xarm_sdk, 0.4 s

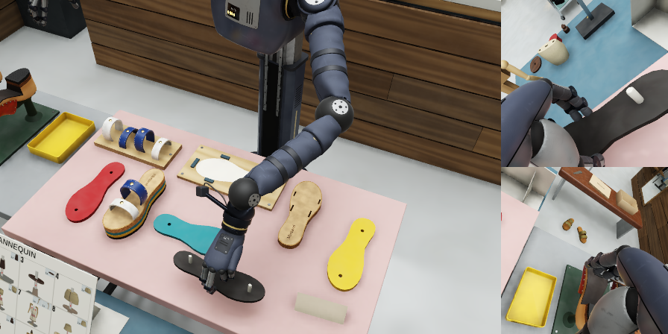R 470 -391 1204, 0 0 -100, 100 0 0, 96, tips 15 -12 123, 21 106 124, 4 106 125, -13 107 122, -28 104 102. L 716 386 897, 2 0 -100, -99 -16 -2, 48, tips 15 -16 125, 24 -77 125, 6 -80 125, -10 -43 56, -22 -42 51. Base. Camera 1164 813 1919, -55 -41 -73, -60 80 1
right.set_servo_cartesian([469.6, -391.1, 1203.6, -180.0, 0.0, 90.0])
right.set_gripper_position(850)
right.move_thumb(14.9, -12.0, 123.1)
right.move_index(21.1, 105.6, 124.2)
right.move_middle(3.9, 106.3, 125.3)
right.move_ring(-12.5, 106.7, 121.6)
right.move_little(-28.2, 104.4, 102.2)
left.set_servo_cartesian([716.0, 385.6, 897.2, -179.0, 0.0, -80.8])
left.set_gripper_position(423)
left.move_thumb(14.7, -15.5, 124.5)
left.move_index(23.7, -76.7, 125.4)
left.move_middle(5.8, -79.9, 125.5)
left.move_ring(-10.2, -42.9, 56.0)
left.move_little(-22.0, -42.0, 50.6)
base.move(0.0, 0.0, 0.0)

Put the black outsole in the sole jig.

right.set_servo_cartesian([469.2, -391.2, 1203.6, -180.0, 0.0, 90.0])
left.set_servo_cartesian([661.9, 351.5, 924.2, -179.4, 0.0, -110.1])
left.set_gripper_position(287)
left.move_thumb(15.7, -37.9, 120.4)
left.move_index(23.1, -68.9, 124.2)
left.move_middle(5.5, -66.6, 122.4)
left.move_ring(-10.5, -42.4, 55.8)
left.move_little(-21.5, -41.6, 50.9)
base.move(0.1, 0.0, 0.0)
